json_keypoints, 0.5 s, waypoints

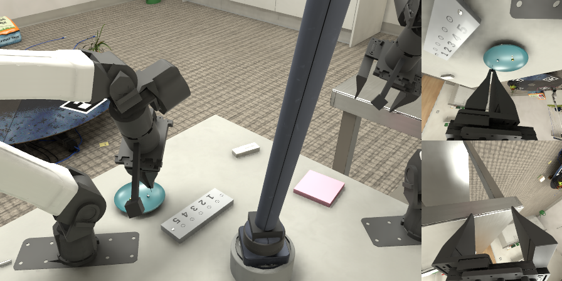R 320 -298 121, 53 1 -85, 40 88 26, 75. L 161 181 56, 47 -12 -88, 22 98 -1, 5. Camera -442 114 540, 83 -6 -55, -8 -100 0
{"right": {"points": [256.3, -299.2, 222.3, 301.0, -339.7, 108.2, 338.8, -256.1, 132.9]}, "left": {"points": [105.1, 194.8, 161.1, 164.0, 193.0, 55.9, 158.6, 168.8, 56.2]}}

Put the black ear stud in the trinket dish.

{"left": {"points": [116.1, 211.6, 146.6, 177.4, 213.6, 42.9, 174.4, 191.5, 43.1]}}
